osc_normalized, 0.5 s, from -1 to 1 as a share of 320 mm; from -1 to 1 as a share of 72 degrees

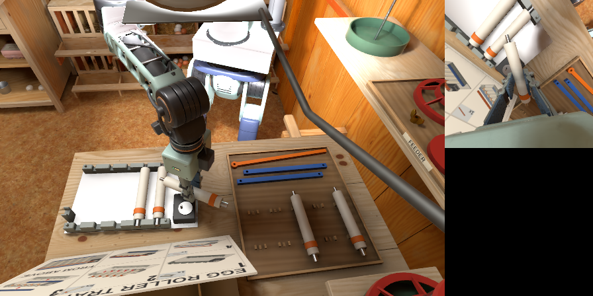R 577 72 93, 0 0 -100, -99 12 0, 24. Base. Camera 871 215 662, -60 -15 -78, -29 96 4

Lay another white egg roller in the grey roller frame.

[0.045, -0.258, -0.001, 0.003, -0.001, -0.416, 0.72, 0.000, 0.000, 0.000]
